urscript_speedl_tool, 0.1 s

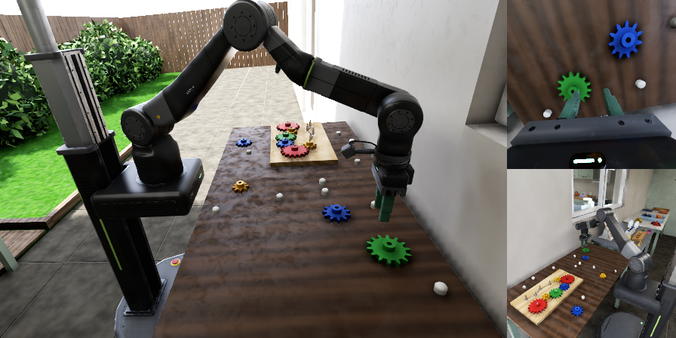R 265 405 533, -2 100 1, 19 -1 98, 44. Base. Camera 490, -4 46 89, 100 8 0

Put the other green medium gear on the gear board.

speedl(in_tool([-0.035, -0.087, 0.080, -0.01, -0.03, 0.18]), a=5)
rq_move(154)
set_base([0.000, 0.000, 0.00])
